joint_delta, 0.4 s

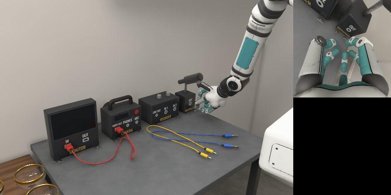R joints 39 65 90 -43 -24 121, 654 -390 65, 68 -20 -70, -36 -93 -9, 33, tips 0 -31 147, 27 -9 146, 16 23 147, 0 14 146, -13 -9 145. Torso joints 811. Base. Camera 34 603 573, 66 -65 -38, -70 -71 1

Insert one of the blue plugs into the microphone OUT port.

R494494513551502470500t500500500i500500500m500500500r500500500l500500500 B500500500
